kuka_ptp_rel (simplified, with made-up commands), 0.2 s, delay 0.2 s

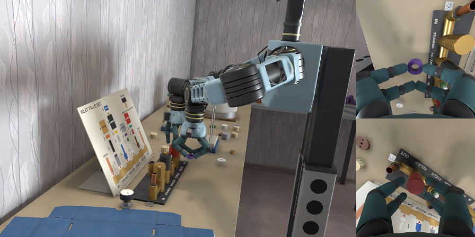R joints 59 1 -76 77 -123 95 127, 434 69 914, 0 0 -100, -57 82 0, 38, tips 20 -28 130, 19 27 131, -19 26 131, -19 -27 131. L joints 77 70 -101 131 -109 76 64, 339 230 922, 0 0 -100, 100 -1 0, 22, tips 19 18 109, 19 -20 109, -19 -7 108, -19 7 108. Torso joints 771. Base. Camera 165 1326 1348, 20 -95 -25, -97 -22 7

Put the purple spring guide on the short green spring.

R: PTP_REL {A1 -0.05, A2 0.28, A3 0.02, A4 0.56, A5 0.03, A6 0.14, A7 0.22}
R: GRIP(39.0)
R: SET_thumb({thumb_x -0.9, thumb_y -0.2, thumb_z -0.1})
L: PTP_REL {A1 0.00, A2 0.00, A3 0.00, A4 0.09, A5 -0.04, A6 0.04, A7 0.09}
L: GRIP(7.4)
